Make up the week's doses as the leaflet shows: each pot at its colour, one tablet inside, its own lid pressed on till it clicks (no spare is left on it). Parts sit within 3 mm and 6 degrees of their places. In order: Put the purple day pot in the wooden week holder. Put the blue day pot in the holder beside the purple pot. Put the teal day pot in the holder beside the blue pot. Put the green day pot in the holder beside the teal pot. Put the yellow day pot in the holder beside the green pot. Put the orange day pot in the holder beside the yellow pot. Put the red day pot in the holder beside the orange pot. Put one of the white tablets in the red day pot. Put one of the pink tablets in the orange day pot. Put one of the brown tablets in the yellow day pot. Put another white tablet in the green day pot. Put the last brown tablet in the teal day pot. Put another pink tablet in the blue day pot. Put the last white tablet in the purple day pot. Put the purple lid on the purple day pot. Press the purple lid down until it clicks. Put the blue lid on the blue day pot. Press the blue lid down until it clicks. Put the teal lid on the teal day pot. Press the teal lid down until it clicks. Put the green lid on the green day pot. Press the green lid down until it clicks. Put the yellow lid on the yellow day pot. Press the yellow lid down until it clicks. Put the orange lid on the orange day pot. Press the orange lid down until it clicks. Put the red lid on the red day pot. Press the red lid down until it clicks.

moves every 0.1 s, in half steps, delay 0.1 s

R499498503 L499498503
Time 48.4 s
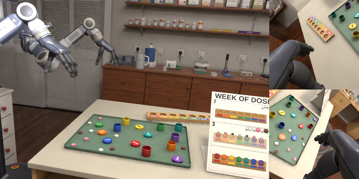C517 R432554463500600500599500487096t515488623i521606624m504606625r487607622l472604602e355550428 L464561564500600500401500514096t515512623i521394624m504394625r487393622l472396602e387559544

R508496487501500496500
R525494460505500488500
R540492435507502481500 L497500503
R548488422507502475500
R553488416506502473500e487528500
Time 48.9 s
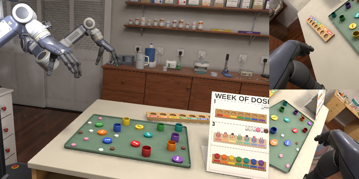C517 R441553450513599505598488486096t515488623i521606624m504606625r487607622l472604602e353555428 L464561564500600500401500514096t515512623i521394624m504394625r487393622l472396602e387559545

R554488413509504474500e494524502
R554488413509504474500e504520505
R557490415508502472500e509520508
R557488415507502470500
R557488415506502473500
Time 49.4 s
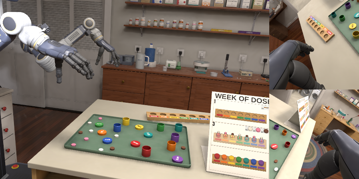C517 R457550426536592512592466481096t515488623i521606624m504606625r487607622l472604602e354560429 L464561564500600500401500514096t515512623i521394624m504394625r487393622l472396602e387559545

R555488415506502473500
R555488417508504472500
R550490427507504475500
R541490443504502480500
R524492465502502487500
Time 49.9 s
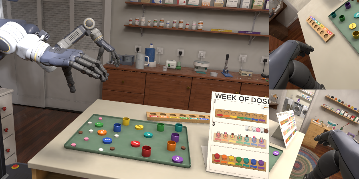C517 R472548404556581517583449477096t515488623i521606624m504606625r487607622l472604602e363558433 L464561564500600500401500514096t515512623i521394624m504394625r487393622l472396602e387559545

R509494489
hold
R497496505499500498500
hold
R499496503
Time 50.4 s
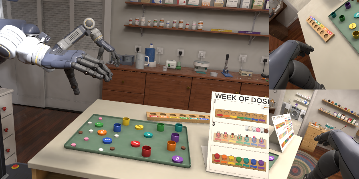C517 R474547402558580517581446476096t515488623i521606624m504606625r487607622l472604602e364557434 L464561564500600500401500514096t515512623i521394624m504394625r487393622l472396602e387559545

hold
E502500
E517500
R497498503 E543501
E576502
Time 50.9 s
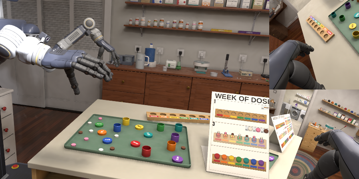C517 R474547402558580517581446476096t515488623i521606624m504606625r487607622l472604602e364557434 L464561564500600500401500514096t515512623i521394624m504394625r487393622l472396602e387559545

E607503
E631503
E646503
E651503
E646503
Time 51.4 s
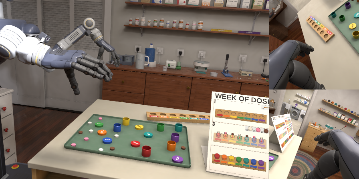C517 R474547402558580517581446476096t515488623i521606624m504606625r487607622l472604602e364557434 L464561564500600500401500514096t515512623i521394624m504394625r487393622l472396602e387559545

E630503
E604502
E571502
hold
hold
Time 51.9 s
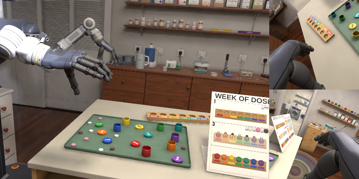C517 R474547402558580517581446476096t515488623i521606624m504606625r487607622l472604602e364557434 L464561564500600500401500514096t515512623i521394624m504394625r487393622l472396602e387559545

hold
hold
hold
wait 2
R473504520500502507500
R446512538497504514500e452530481
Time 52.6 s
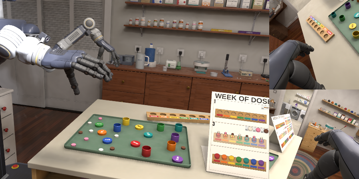C517 R472548404556581517582448476096t515488623i521606624m504606625r487607622l472604602e363559433 L464561564500600500401500514096t515512623i521394624m504394625r487393622l472396602e387559545

R427518549496506519500e438532478 L497498502
R420520557495506522500e440526481
R417522559496506524500e443520485
R415524560497506525500
R415524560497508525500
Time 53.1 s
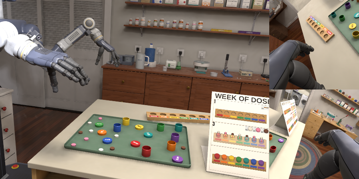C517 R450554417540591510589464472096t515488623i521606624m504606625r487607622l472604602e346566428 L464561564500600500401500514096t515512623i521394624m504394625r487393622l472396602e387559545

R415524560496508524500
R415524560496506524500e460502493
R415524560497506525500e461494492
R415524560496506527500
R415524560496506527500
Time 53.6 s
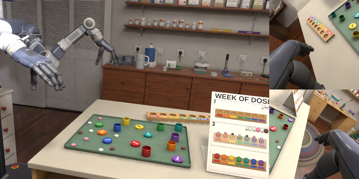C517 R427562433520598504593482467096t515488623i521606624m504606625r487607622l472604602e334568427 L464561564500600500401500514096t515512623i521394624m504394625r487393622l472396602e388559545

R417524559496506524500
R419522555496506524500e478490495
R431520547497506521500e476478492
R447514536498504516500e473464491
R471508521499502510500e481472493
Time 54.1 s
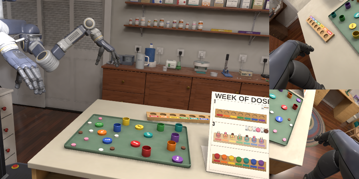C517 R407568446502600500592498462096t515488623i521606624m504606625r487607622l472604602e327564425 L464561564500600500401500514096t515512623i521394624m504394625r487393622l472396602e387559545

R488500508
hold
hold
hold
R498498504
R498494504 L497494502
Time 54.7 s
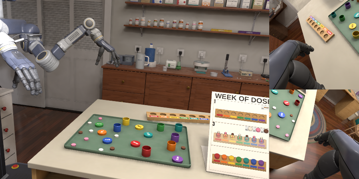C517 R405568446500600500592500461096t515488623i521606624m504606625r487607622l472604602e326562425 L464561564500600500401500514096t515512623i521394624m504394625r487393622l472396602e387559545

R499480503e502482499 L498480501e501482502
R498464501e502464499 L499464503e501464502
R497452502e503456498 L498454504e503456501
R497454502e506458498 L498456504e503460501
R499460503e504462500 L498460504e503462501
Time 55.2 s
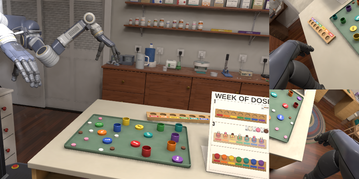C517 R405559446500600500592500461096t515488623i521606624m504606625r487607622l472604602e326553424 L464552564500600500401500514096t515512623i521394624m504394625r487393622l472396602e388550545

R499466503e503466501 L498464501e501466502
R499476503e499474503 L498476501e497474499
Re498488504
hold
hold
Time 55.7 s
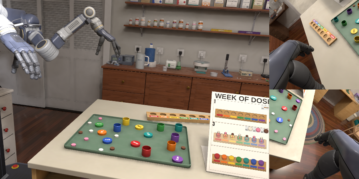C517 R406554446500600500592500461096t515488623i521606624m504606625r487607622l472604602e326548425 L464547564500600500401500514096t515512623i521394624m504394625r487393622l472396602e387545544

hold
hold
hold
L500496507499500498500
L501494513e511504510
L504490521500498496500e514510515
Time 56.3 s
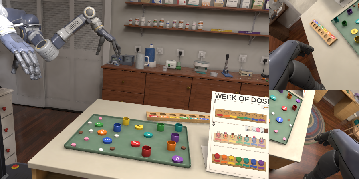C517 R406554446500600500592500461096t515488623i521606624m504606625r487607622l472604602e326548425 L465546565501600500401501514096t515512623i521394624m504394625r487393622l472396602e388545545

L507488529500498493500e516514518
L508484538501496490500e522510524
L509480544501496490500e528514532
L511476550501498487500e533516540
L511476557503498486500e534520545
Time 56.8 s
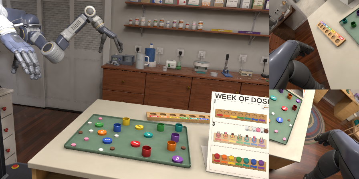C517 R406554446500600500592500461096t515488623i521606624m504606625r487607622l472604602e326548425 L468542575510600501401509511096t515512623i521394624m504394625r487393622l472396602e395549553

L509474561505498485500e534524552
L505472563506500484500e534526559
L502472565508502483500e533528566
L497476566511502484500e531530573
L493478566512504485500e528530580
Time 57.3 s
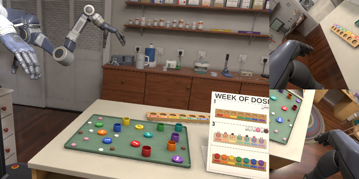C517 R406554446500600500592500461096t515488623i521606624m504606625r487607622l472604602e326548425 L470534592525597509404523512096t515512623i521394624m504394625r487393622l472396602e404556570

L489484564516506487500e523530587
L485490562517508489500e516532592
L481496560518508491500e508534597
R497498502 L477502560517506494500e502530599
L475508561515502497500e494528601
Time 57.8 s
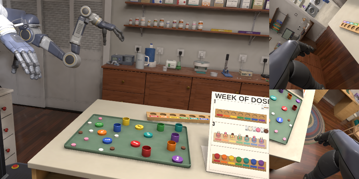C517 R406554446500600500592500461096t515488623i521606624m504606625r487607622l472604602e326548425 L467532609535591522407530523096t515512623i521394624m504394625r487393622l472396602e407565595

L473514565513498501500e487524601
L472518568508492502500e478522602
L470522572504486502500e470520601
L468526576500482504500e463516598
L465528578499480506500e457514592
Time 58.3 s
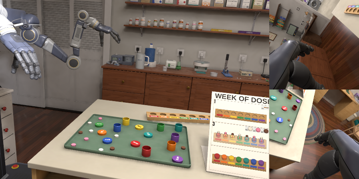C517 R406554447500600500592500461096t515488623i521606624m504606625r487607622l472604602e326548425 L459538628530590532405526516096t515512623i521394624m504394625r487393622l472396602e401571623

L462532577496476505500e449514587
L457536573494476506500e442512583
L455540570493476507500e436510577
L450544566491476508500e430510569
L446550561489476509500e426510559
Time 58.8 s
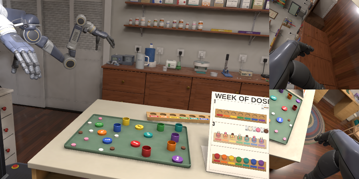C517 R405554447500600500592500461096t515488623i521606624m504606625r487607622l472604602e326548425 L447548648517593533402520493096t515512623i521394624m504394625r487393622l472396602e384574645

L443552556488476510500e424510552
L442552550486476511500e422508546
L439554542486478511500e422506538
L437554536486478511500e424508530
L437552531483478511500e426506522
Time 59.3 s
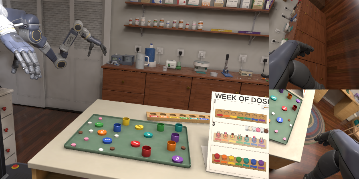C517 R405554447500600500592500461096t515488623i521606624m504606625r487607622l472604602e326548425 L431564660501597523405508470096t515512623i521394624m504394625r487393622l472396602e362577656

L438548526482478509500e427506516
L441548519482478509500e433506510
L443544515484480508500e437504505
L447540510484482508500e442504502
L449538507484482508500e447504499
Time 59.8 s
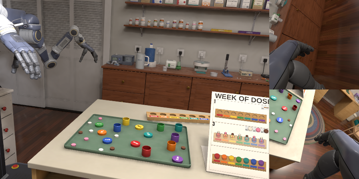C517 R405554447500600500592500461096t515488623i521606624m504606625r487607622l472604602e326548425 L415577664490599506413494452096t515512623i521394624m504394625r487393622l472396602e343579658

L453534502485484507500e453504497
L457530499487486506500e456504495
L463526498489486505500e462502493
L468520499491488504500e470502493
L475516497491492504500e475502495
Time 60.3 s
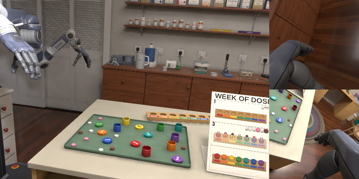C517 R405554447500600500592500461096t515488623i521606624m504606625r487607622l472604602e326548425 L404585664485599492421483441096t515512623i521394624m504394625r487393622l472396602e332580657

L479514497492492503500e481500496
L484510498494494502500e486500497
L490504499e492500498
hold
L497500499
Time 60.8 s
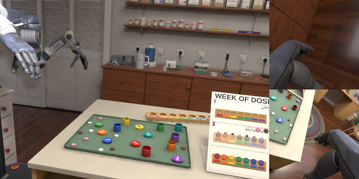C517 R406554447500600500592500461096t515488623i521606624m504606625r487607622l472604602e326548425 L400587663484598487423479439096t515512623i521394624m504394625r487393622l472396602e328581656

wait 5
L496498500
hold
hold
hold
hold
B499502498
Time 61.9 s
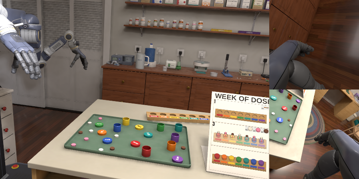C517 R406554447500600500592500461096t515488623i521606624m504606625r487607622l472604602e326548425 L400587663484598487423479439096t515512623i521394624m504394625r487393622l472396602e328581656

B499504496
B498505494
B498506492
B497508490
B497509490
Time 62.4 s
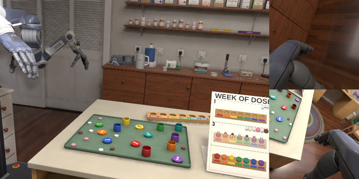C517 R402554447500600500591500459096t515488623i521606624m504606625r487607622l472604602e322548428 L402587664484598488422479441096t515512623i521394624m504394625r487393622l472396602e330581658

B497509490
B497510489
B497510489
B497509490
B497507491
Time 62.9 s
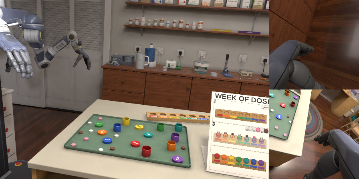C517 R397554450500600500590500455096t515488623i521606624m504606625r487607622l472604602e316548433 L406587666483598488420479444096t515512623i521394624m504394625r487393622l472396602e333581663

B497506492
B498505494
B499504495
hold
hold
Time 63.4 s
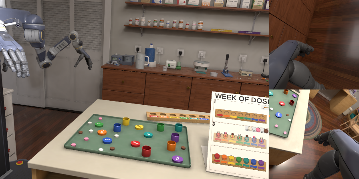C517 R394554450500600500588500453096t515488623i521606624m504606625r487607622l472604602e313548435 L408587666483598489418479446096t515512623i521394624m504394625r487393622l472396602e335581665

hold
hold
hold
hold
hold
hold
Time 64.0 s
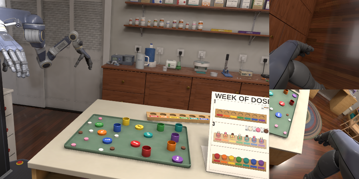C517 R394554450500600500589500453096t515488623i521606624m504606625r487607622l472604602e313548435 L408587666483598489418479446096t515512623i521394624m504394625r487393622l472396602e335581665

hold
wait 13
B503503500
B510510500
B520521500
B529531500
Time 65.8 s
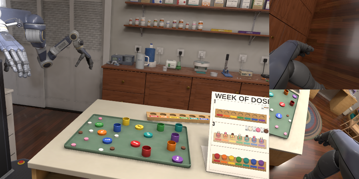C517 R398554452501600500588500453096t515488623i521606624m504606625r487607622l472604602e318548438 L411586669483598489418480446096t515512623i521394624m504394625r487393622l472396602e340581668

B536538500
B540541500
B540541499
B536537499
B530531500
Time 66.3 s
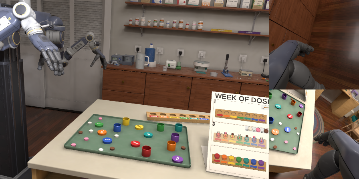C517 R425554470500600500588500453096t515488623i521606624m504606625r487607622l472604602e343548455 L438588686482598488418479446096t515512623i521394624m504394625r487393622l472396602e365581685

B521522500
B511512500
B503506499
B500509497
B499519494
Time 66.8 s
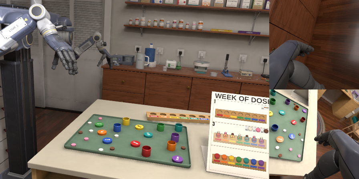C517 R430554475500600500588500453096t515488623i521606624m504606625r487607622l472604602e349548461 L445587691483598489418480447096t515512623i521394624m504394625r487393622l472396602e373581691

B500530492
B501540489
B502548487
B502555485
B502559483
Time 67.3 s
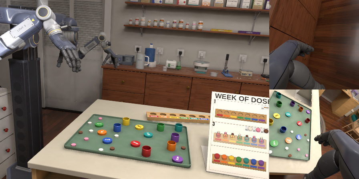C517 R432554494500600500586500449096t515488623i521606624m504606625r487607622l472604602e350548483 L456587709482598489416479450096t515512623i521394624m504394625r487393622l472396602e383581712

B502563482
B503565482
B503566481
B502565481
B502563482
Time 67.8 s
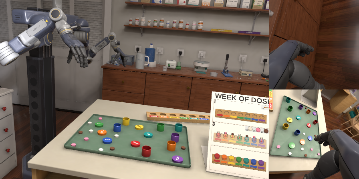C517 R435554523500600500582500443096t515488623i521606624m504606625r487607622l472604602e352548517 L474587736481598491412479456096t515512623i521394624m504394625r487393622l472396602e402581743

B502559484
B502553485
B501546487
B501538489
B501529492
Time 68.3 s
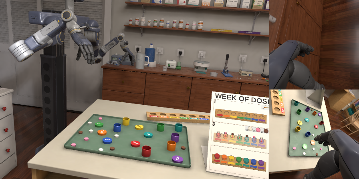C517 R439554545500600500579500439096t515488623i521606624m504606625r487607622l472604602e356548544 L489588756481598492410479461096t515512623i521394624m504394625r487393622l472396602e417581767

B501520495
B500510497
B500503497
B500502494
B500505489
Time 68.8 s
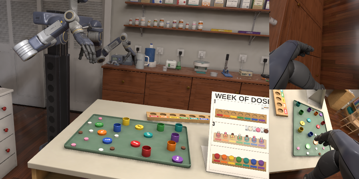C517 R438554548500600500578500437096t515488623i521606624m504606625r487607622l472604602e356548550 L493587758481598492409480463096t515512623i521394624m504394625r487393622l472396602e421581771

B500509483
B501512478
B501515473
B501518468
B502520462
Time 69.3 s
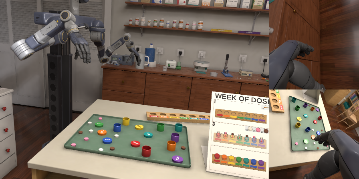C517 R430554550500600500572500431096t515488623i521606624m504606625r487607622l472604602e348548558 L503587754480598494407479471096t515512623i521394624m504394625r487393622l472396602e433581773

B502522457
B502525453
B502528449
B503530444
B503532440
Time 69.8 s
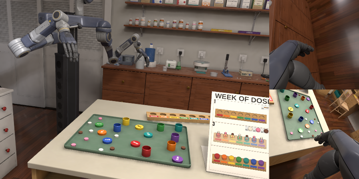C517 R413554555500600500558500418096t515488623i521606624m504606625r487607622l472604602e334548578 L523587742480598498403479489096t515512623i521394624m504394625r487393622l472396602e458581774

B503533436
B504535433
B504537430
B504539427
B504540424
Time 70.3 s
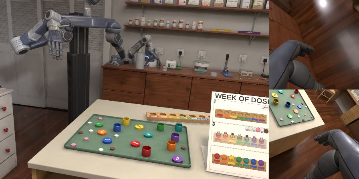C517 R392554567500600500535500406096t515488623i521606624m504606625r487607622l472604602e321548610 L546587719480598503403479514096t515512623i521394624m504394625r487393622l472396602e491581767

B505542421
B505543419
B505544418
B505544417
B506544415
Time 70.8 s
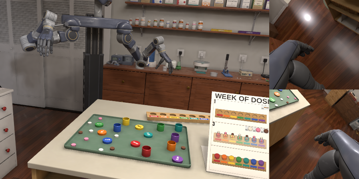C517 R372554588500600500505500400096t515488623i521606624m504606625r487607622l472604602e318548650 L565587686481598509412479543096t515512623i521394624m504394625r487393622l472396602e527581748

B506545415
B505545415
B505545415
B506545415
B505545415
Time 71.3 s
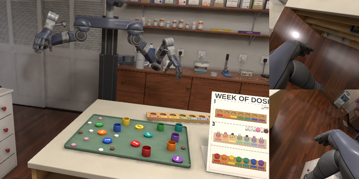C517 R358554615500600500472500404096t515488623i521606624m504606625r487607622l472604602e327548692 L573587646485598515431479569096t515512623i521394624m504394625r487393622l472396602e557581716

B505544416
B505543418
B505542420
B505541422
B505540425
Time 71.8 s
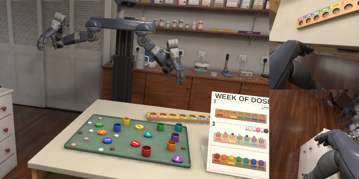C517 R354554644500600500444500417096t515488623i521606624m504606625r487607622l472604602e348548726 L568587607491598518455479587096t515512623i521394624m504394625r487393622l472396602e574581679

B504538428
B504537430
B503535433
B503533437
B503531441
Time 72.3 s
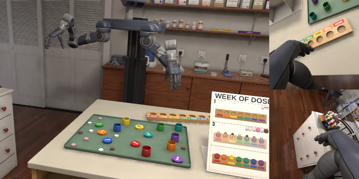C517 R358554668500600500424500434096t515488623i521606624m504606625r487607622l472604602e374548749 L555587577496598520480479596096t515512623i521394624m504394625r487393622l472396602e580581645

B503529445
B502527449
B502525454
B502522459
B502519464
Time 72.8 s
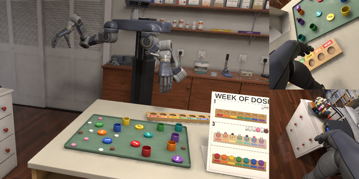C517 R365554684500600500414500450096t515488623i521606624m504606625r487607622l472604602e395548761 L541587558500598521498479598096t515512623i521394624m504394625r487393622l472396602e578581620

B501517468
B501514473
B500511479
B500508485
B500506490
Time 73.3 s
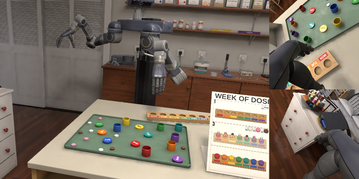C517 R369554692500600500409500458096t515488623i521606624m504606625r487607622l472604602e407548766 L532587550501598521507479598096t515512623i521394624m504394625r487393622l472396602e576581609

B500503495
hold
hold
hold
B505504496
